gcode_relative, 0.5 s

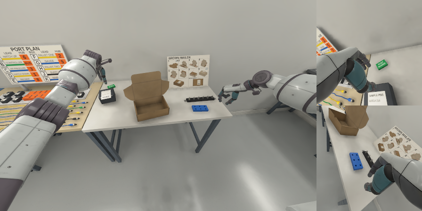R 684 -565 955, 1 -1 -100, 77 64 0, 12, tips 21 35 153, 23 80 155, 9 54 93. L 1015 356 1005, 1 -1 -100, -88 -48 -1, 61, tips 21 -17 153, 30 -99 154, 6 -99 154. Base. Head -7 45. Camera 166 -10 1484, 71 -9 -70, -12 -99 0

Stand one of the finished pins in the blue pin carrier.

T1 G91 G1 X-0.4 Y-0.3 Z0.3 A0.0 B0.0 C0.0 S12.1
T2 G91 G1 X0.5 Y-0.3 Z-0.1 A0.0 B0.0 C0.0 S60.8
M100 (base) 96.9 0.0 0.0
